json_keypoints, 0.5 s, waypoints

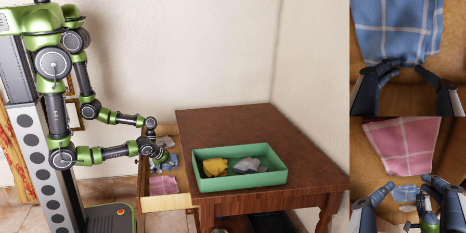R 434 -78 703, 3 37 -93, -100 8 0, 56, tips 0 -37 145, 12 36 146, -12 36 147. L 396 100 635, 3 7 -100, -24 -97 -8, 29, tips 0 23 144, 12 -23 146, -12 -23 146. Base. Camera 363 -1187 1542, 12 89 -43, 99 -16 -5
{"right": {"points": [430.7, -122.4, 813.8, 471.8, -80.5, 702.5, 396.3, -74.5, 702.6], "thumb": [0.0, -37.0, 145.3], "index": [11.5, 36.0, 146.3], "middle": [-11.5, 35.7, 146.6]}, "left": {"points": [392.3, 91.1, 754.3, 390.5, 76.0, 632.8, 402.1, 123.3, 636.6], "thumb": [0.0, 23.0, 144.3], "index": [11.5, -22.6, 145.9], "middle": [-11.5, -23.2, 145.6]}, "base": [0.0, 0.0, 0.000]}

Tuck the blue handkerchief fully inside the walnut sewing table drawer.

{"right": {"points": [430.6, -122.2, 813.9, 472.0, -80.5, 702.6, 395.9, -74.4, 702.7], "thumb": [0.0, -37.5, 145.5], "index": [11.5, 36.7, 146.3], "middle": [-11.5, 36.4, 146.8]}, "left": {"points": [391.1, 93.5, 750.1, 394.5, 96.9, 629.8, 399.2, 116.2, 632.1], "thumb": [0.0, 3.7, 139.2], "index": [11.5, -4.7, 142.2], "middle": [-11.5, -6.0, 142.1]}}
